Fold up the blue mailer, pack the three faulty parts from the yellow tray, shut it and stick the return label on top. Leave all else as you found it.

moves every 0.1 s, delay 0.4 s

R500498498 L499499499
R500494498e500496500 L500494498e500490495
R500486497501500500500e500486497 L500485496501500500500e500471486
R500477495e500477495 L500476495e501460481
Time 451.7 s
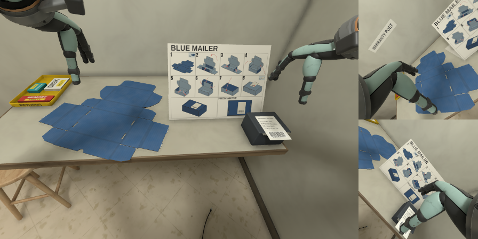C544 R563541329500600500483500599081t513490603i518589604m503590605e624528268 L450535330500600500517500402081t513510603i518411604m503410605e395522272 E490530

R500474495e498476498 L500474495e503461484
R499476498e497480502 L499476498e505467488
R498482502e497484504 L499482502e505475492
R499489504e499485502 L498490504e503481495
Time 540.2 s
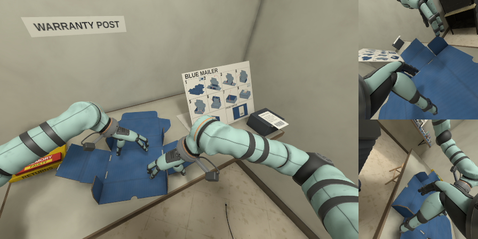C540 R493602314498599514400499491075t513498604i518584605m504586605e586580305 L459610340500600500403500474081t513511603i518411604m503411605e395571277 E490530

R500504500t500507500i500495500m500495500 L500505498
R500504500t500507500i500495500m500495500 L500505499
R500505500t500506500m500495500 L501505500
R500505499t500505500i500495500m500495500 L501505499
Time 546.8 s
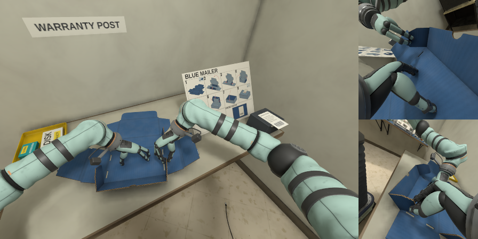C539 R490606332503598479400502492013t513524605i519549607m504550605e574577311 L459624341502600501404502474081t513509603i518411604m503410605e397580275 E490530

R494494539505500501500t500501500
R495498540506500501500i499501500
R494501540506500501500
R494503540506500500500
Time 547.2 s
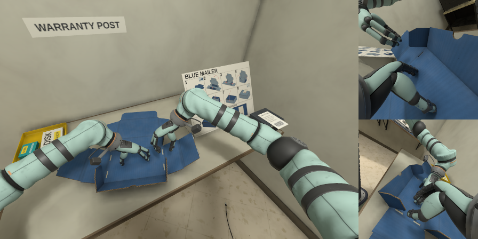C539 R488602344502599486400501492029t512518605i518559606m503559605e569572314 L459624341502600501404502474081t513508603i518411604m503410605e397580275 E490530

R495504539507500500500
R495508535506500501500
R496511529505500501500
R498508516
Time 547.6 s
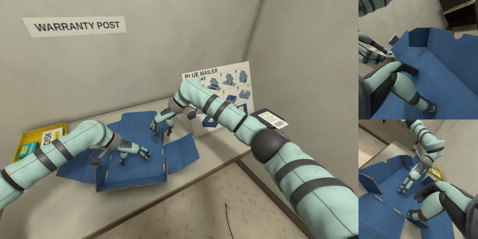C539 R486602362501600493400500491029t513518605i518560606m503559605e556568316 L459624341502600501404502474081t513508603i518411604m503410605e397580275 E490530

Lm502505503
hold
hold
hold
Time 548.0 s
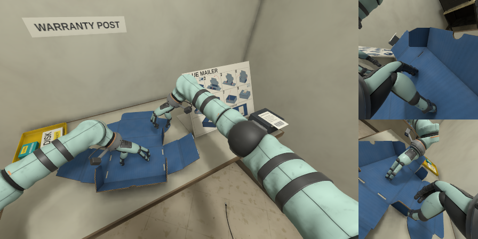C539 R484605374500600499400499491029t513518605i518560606m503559605e541561315 L459624341502600501404502474081t513508603i518411604m503410605e397580275 E490530

hold
R502500498 Lm501505501
hold
R502499499
hold
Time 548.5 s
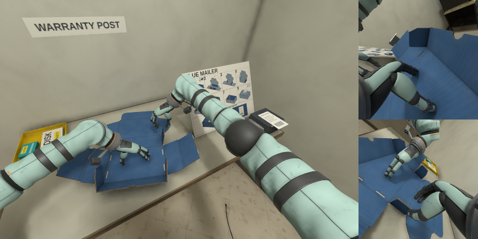C539 R484606374500600500400500491029t513518605i518560606m503559605e541561315 L459624341503600501404503474081t513508603i518411604m504410606e397580275 E490530

hold
hold
hold
hold
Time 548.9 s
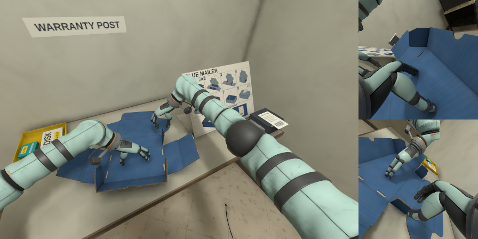C539 R484606374500600500400500491029t513518605i518560606m503559605e541562315 L459624341502600501404502474081t513508603i518411604m503410605e397580275 E490530

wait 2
R501506500t500505500i500494500m500496500
R500512501501499500500i500493500m500495500
R500513500t500505500i500493499
R500511499t500505500i500493499m500495500
R501509499t500504500i500494500m500495500e480492495
R502507498t500504500m500495500e479490496
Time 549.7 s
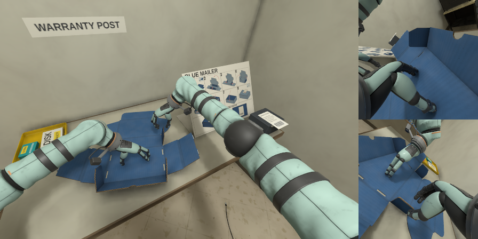C539 R484609375500600500400500491023t513521605i518556606m504557605e539562315 L459624341502600501404502474081t513508603i518411604m503410605e397580275 E490530

R501505496t500505500i500495500m500495500e494499499
R501502497t500505500i500494500m500495500e508508502
Rt500505500i500494500m500495500e508507502
Rt500505500m500495500
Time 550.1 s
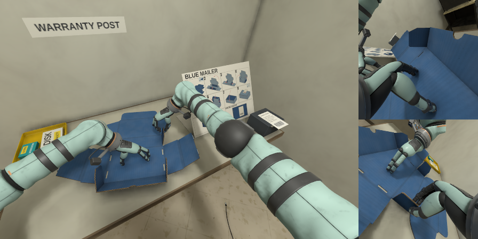C539 R484614375500600500400500490011t513526605i518549606m504551605e532559313 L459624341502600501404502474081t513508603i518411604m503410605e397580275 E490530

R502499498t500505500i500497499m500495500
Rt500504498i500495498m500499499 Lm502505502
Rt501511496i499492497m500498498
Rt502516493i499489495m500497497
